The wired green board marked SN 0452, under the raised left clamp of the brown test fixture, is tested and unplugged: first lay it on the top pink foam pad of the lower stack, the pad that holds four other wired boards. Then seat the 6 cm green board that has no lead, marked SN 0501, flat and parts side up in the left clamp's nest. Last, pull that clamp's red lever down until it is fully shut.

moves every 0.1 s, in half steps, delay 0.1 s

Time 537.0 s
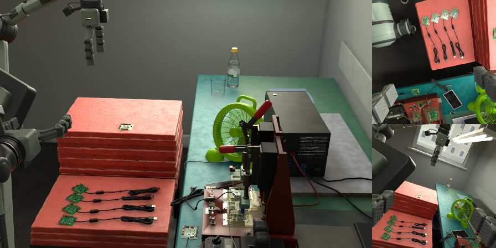C527 R420620495513507599598487488116e417694404 L431623611500600500507500600116e356601619

hold
L508506498499500498500e505506509
L520516492500500496500e513514520
L536532488501500493500e522522534
L552544482499500489500e532530544
L565554477497500486500e538536548
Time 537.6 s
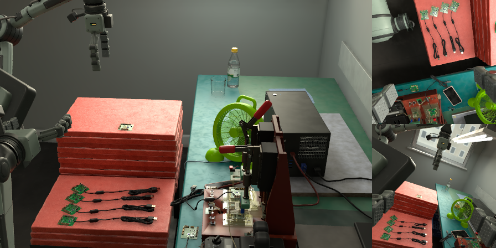C527 R420620495513507599598487488116e417694404 L437627609504600500507499600116e359604624

L575562475498500483500e534528534
L577564474497500481500
L577564471497500481500e534524523
L578564473499500480500e540528524
L578566473499500480500
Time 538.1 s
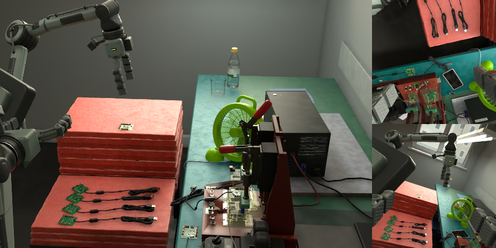C527 R420620495513507599598487488116e417694404 L459647601521598499507499600116e371612633

L577564471497500481500
L576564472497500481497
L577564474497500481500
L577566474499500480486
L577566471499500480500
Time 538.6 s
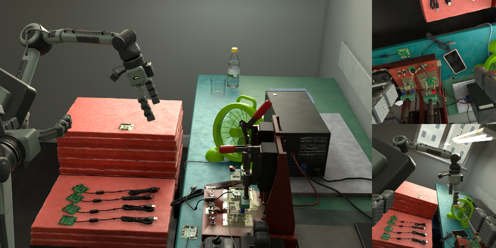C527 R420620495513507599598487488116e417694404 L478663594535594498506500600116e380614633

L576566469497500481476
L576566472497500481500
L574566473500500482483e555520494
L573566471500500482500e561528495
L576566472497500481485e563532495
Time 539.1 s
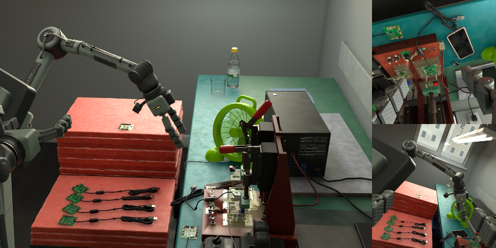C527 R419620495513507599598487488116e417694404 L499681586550587497506499600082e394616630

L576566472497502481500e565538495
L574568473500502482490e566542493
L568568476500500482500e559538487
L561566479497500481500e552544491
L552562487497500481500e544546498
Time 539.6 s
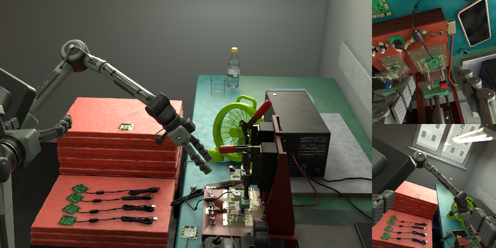C527 R420620495513507599598487488116e417694404 L519700579562578496506500600066e412626627

L544562493498500483500e537538494
L531550495500500487500e528526492
L520536499500500491500
L512518501499500494500
L505508502
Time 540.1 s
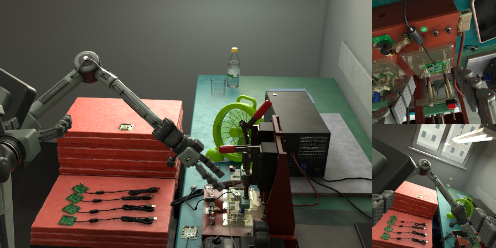C527 R420620495513507599598487488116e417694404 L528713577571570495506500600066e421635626

hold
hold
hold
L512506501501502497500
L526512498500502496500
L537518497499500494500
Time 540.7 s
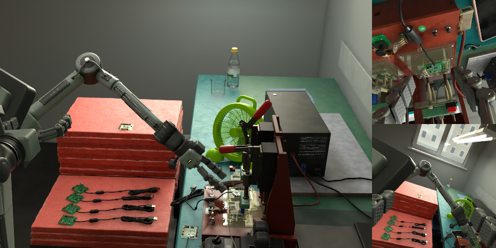C527 R419620495513507599598487488116e417694404 L531715577573568495507500600066e423637625

L541520497500500491500
L535518498501500493500
L526514498500500496500
L520510499
L513510500
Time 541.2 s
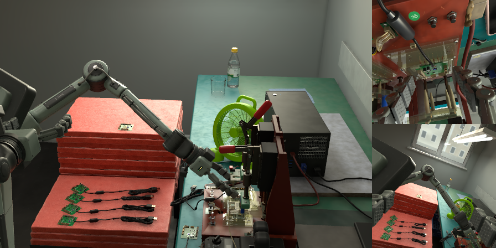C527 R420620495513507599598487488116e417694404 L539719576576565495507500600066e428641622

L511510499499500498500
L509508500
L506504499
hold
hold
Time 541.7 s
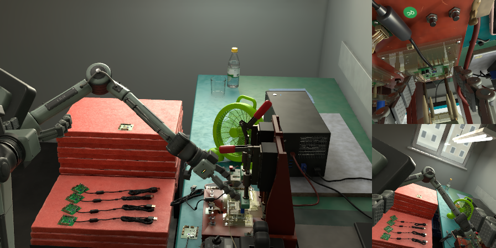C527 R420620495513507599598487488116e417694404 L541721576576564494507500600066e430643620

L498502501500500500464
hold
hold
hold
L501502497
hold
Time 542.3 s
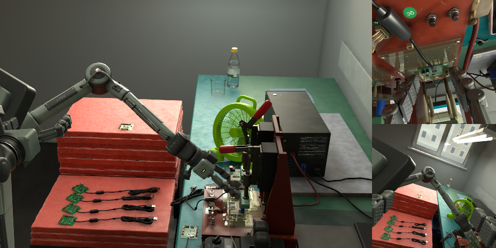C527 R419620495513507599598487488116e417694404 L541721576577564495507500600051e430643620

hold
hold
hold
L502498499
L502492499
L500486500
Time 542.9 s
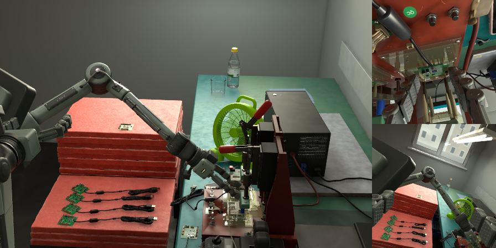C527 R420620495513507599598487488116e417694404 L541720576576564494507500600050e430643620

L494486501
L480492501
L468496503
L454494503
L443492507502500504500
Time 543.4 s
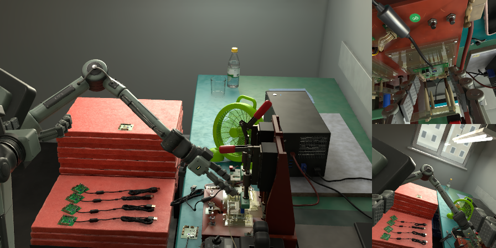C527 R420620495513507599598487488116e417694404 L536718577577564495507500600050e427641623

L442486519502498517500e466480525
L448480529502498535500e469474514
L453462536501496538500
L456438541500490530500
L460420548498486522500
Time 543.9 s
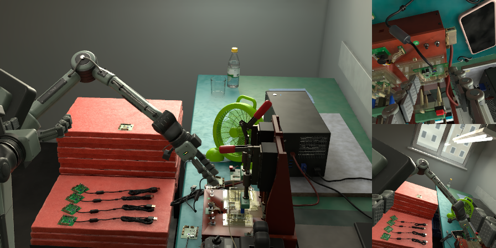C527 R420620495513507599598487488116e417694404 L522711584561579497504500600050e418636629

L462414549499484519500
L463414551500484518500
L465412550499484516500
L464412552499482516500
L461416554499478516500
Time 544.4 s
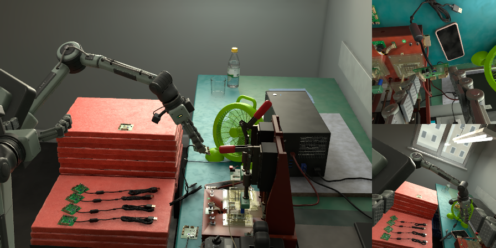C527 R420620495513507599598487488116e417694404 L510685599546588505487501599050e405628634

L458426562497468515500
L455440573495454516500
L453460583495442516500
L450480589494432514500
L450496591492426511500
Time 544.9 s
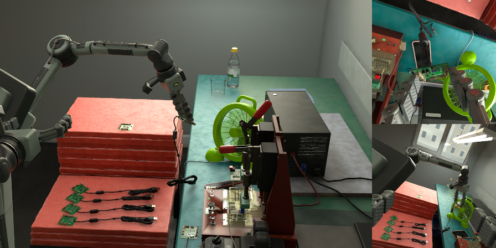C527 R420620495513507599598487488116e417694404 L497671619529594517444502583050e398623634

L451506593494424510500
L452512590496426509500
L454518585497428506500
L457524581498430505500
L459528578500434504500
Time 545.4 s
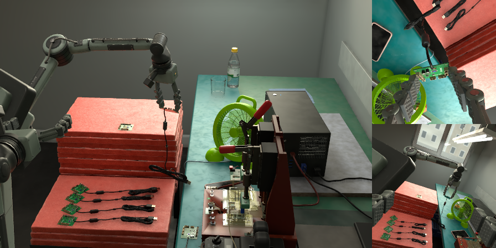C527 R420620495513507599598487488116e417694404 L485675641510597524406501535049e395624636

L460530575503438501500
L461532572504440500500
L460534570505442502500
L462536569505440502500
L464542561505444502500
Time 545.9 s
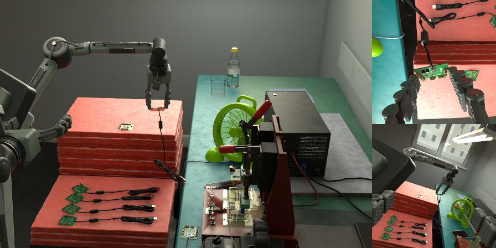C527 R420620495513507599598487488116e417694404 L474684661493596528403499477049e393627639

L468548551505450502500
L472554537508456503500
L476558524509462504500
L480560513507470505500e516510501
L480560508507474505500
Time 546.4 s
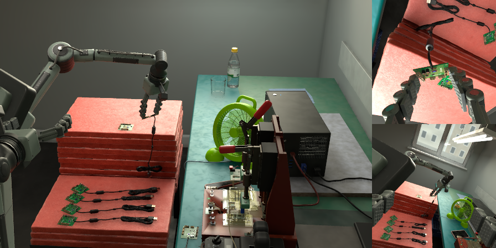C527 R420620495513507599598487488116e417694404 L466699672478594527422500438049e395632642

L471558501507478505500
L457558495505482506500
L447554489505490504500
L437550483505496504500
L432550481503498505500
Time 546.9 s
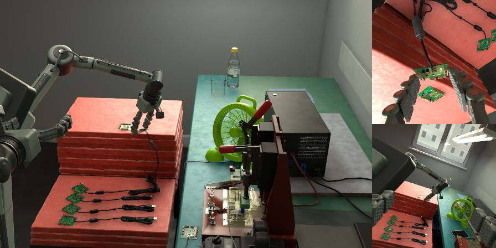C527 R420620495513507599598487488116e417694404 L455714671469591529433501426049e393636644

L431554484503500505500e456512520
L433558488503500505500e460516519
L433562492504500507500e464528521
L435568496504500507500
L435572500505498506500
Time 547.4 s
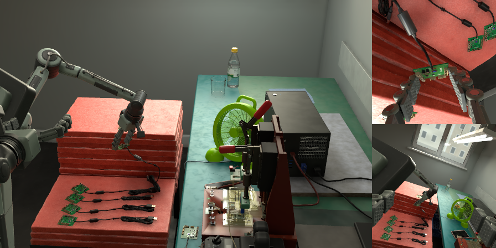C527 R419620495513507599598487488116e417695404 L436731667465588532433500426049e381641651

L437572504506498508500
L440574502506500508500
L446576501505500506500
L458574502505500506500
L469572501505500506500
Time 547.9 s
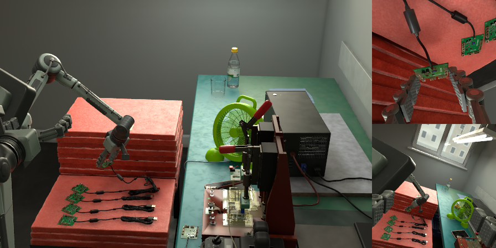C527 R420620495513507599598487488116e417694404 L420751668459583537433500426049e378646653

L479572499506500508500e508570516
L487564500505500506500
L491548500505500504500
L497534499
L499526498
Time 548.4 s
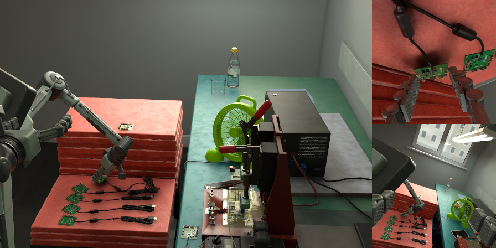C527 R420620495513507599598487488116e417694404 L415768668454579541433500425049e379665657

L500522500
L500520500
L500518500500500500516
hold
hold
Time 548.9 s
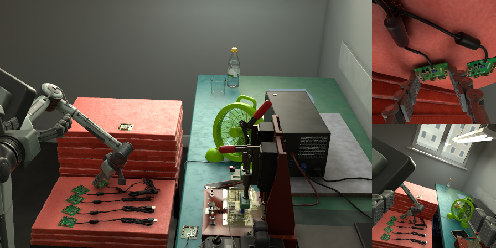C527 R420620495513507599598487488116e417694404 L415773668454578542433501426049e375676658

hold
hold
hold
L500500500
hold
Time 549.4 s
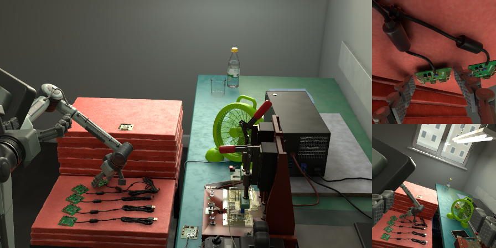C527 R420620495513507599598487488116e417694404 L415773668454579542433500426065e375677658

hold
hold
L500484500
L501464497
L504446495496500497500
L506436495493500495500
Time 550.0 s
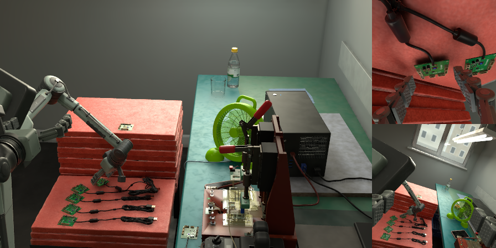C527 R420620495513507599598487488116e417694404 L415766667455579541433500426065e380662657

L512420494490496489500
L519410493485494483500
L521402493484490481500
L521398493486486482500
L525398496488482486500e463442476
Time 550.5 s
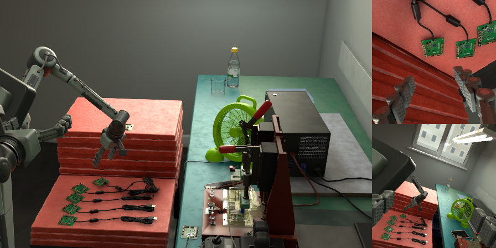C527 R420620495513507599598487488116e417694404 L420741665466590528439501421065e373635650

L525398500490480489500e471456479
L525400509494476492500
L529404521495474494500
L532418544495470496500
L534434566498466496500
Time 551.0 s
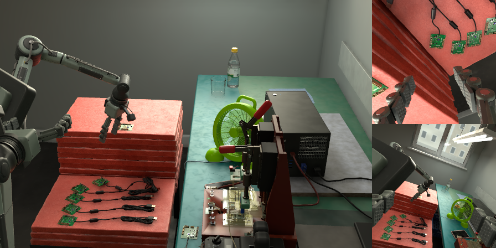C527 R419620495513507599598487488116e417694404 L427717669469594516456500410065e368628646

L538462582500466500500
L540484590501468502500
L537504584501472502500e576540508
L532514571501478502500
L524518551503484501500
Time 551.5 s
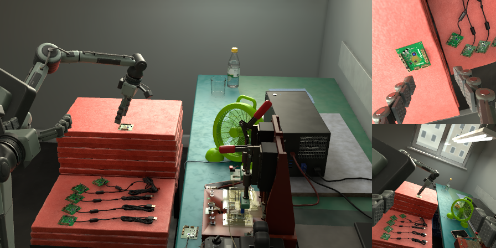C527 R420620495513507599598487488116e417694403 L437709690466594504484499401065e382635648

L515516533504490500500
L507510517502496499500
L501504506
hold
hold
L498516501
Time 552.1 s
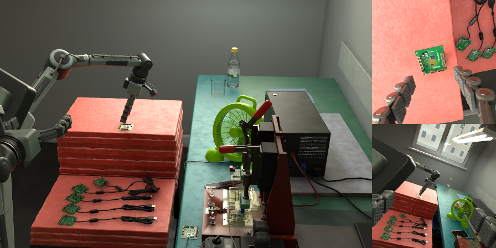C527 R420620495513507599598487488116e417694404 L440712696466594503490499400065e391641648

L496532502
L496538505
L497534504
L498526501
L500520500502500499464
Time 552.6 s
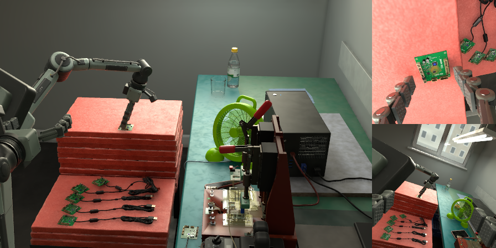C527 R420620495513507599598487488116e417694404 L439720697466594503490500400065e390644649

hold
L500502500500500500500
hold
hold
hold
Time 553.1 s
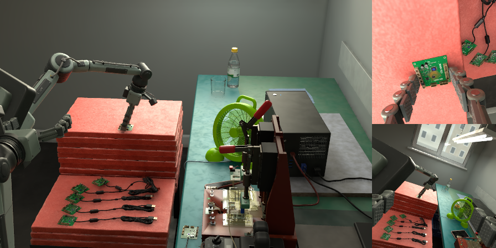C527 R420620495513507599598487488116e417694404 L439722697466594503490500400051e390644650

L498498501500502500500
L498488501500510500500
L500476500500522500500
L502474499500542500500
L500482500500560500500e466474500
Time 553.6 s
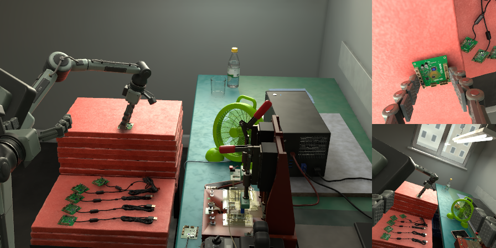C527 R420620495513507599598487488116e417694404 L439719697467594506482500402050e388643650

L500492500500572500500e457474500
L499496498500578500500
L499504498500576500500
L500508500501570502500
L500514500499554503500
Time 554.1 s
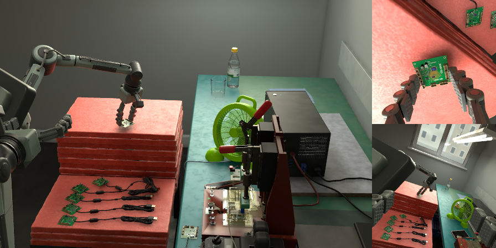C527 R419620495513507599598487488116e417694404 L439717697480594527420500440050e373637650

L500516500498538501500
L499518498500524500500
L500518500502512499516
L500510500500506500500
hold
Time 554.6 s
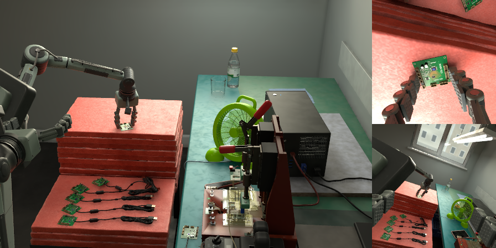C527 R419620495513507599598487488116e417694404 L439722696488594532407500464050e370638651

hold
hold
hold
L500500500502498499500
L501496497510500502500
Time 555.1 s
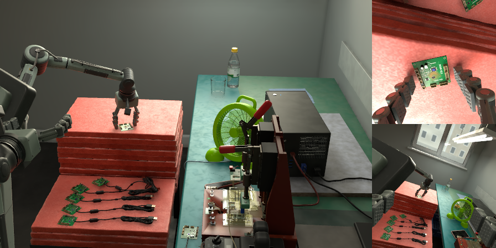C527 R420620495513507599598487488116e417694404 L439722696488594532406500465066e370638651

L502492495520500508500e522476486
L503492492534498514500
L504498491542500516500
L506504490544500515500
L504506491540500515500
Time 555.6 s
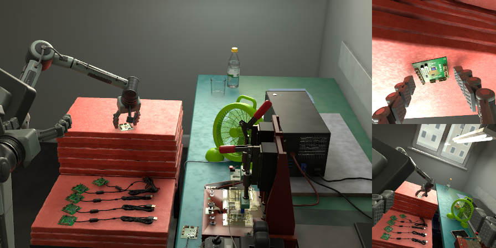C527 R420620495513507599598487488116e417694404 L439721695479582553407500464066e377632647

L503508492529500512500
L502506495519500506500
L501502497508500503500
L500502500
L500500500500500500500
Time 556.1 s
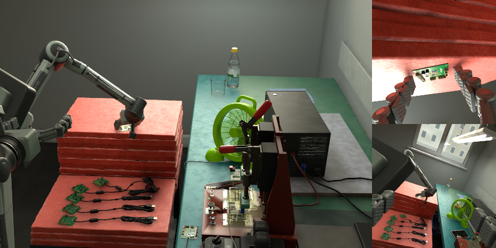C527 R420620495513507599598487488116e417694404 L440722693472564572407500464066e389631644

hold
hold
L500500500500500500464
hold
hold
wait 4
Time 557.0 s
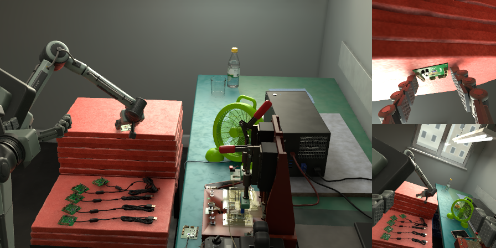C527 R419620495513507599598487488116e417694404 L440722693472564572407500464051e389631644

hold
L500498500
L501486497
L503468492500502500500e493478490
L512456480498508501500e490470485
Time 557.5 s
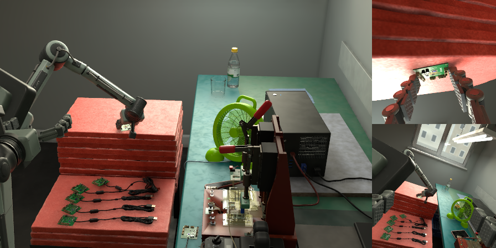C527 R420620495513507599598487488116e417694404 L440721693472564572407500464049e389631643

L525456469498516501500e489470483
L543468453498528501500e492474484
L560480437496542502500e493478486
L570486427495550503500e494482489
L575490423494554501500e494486492
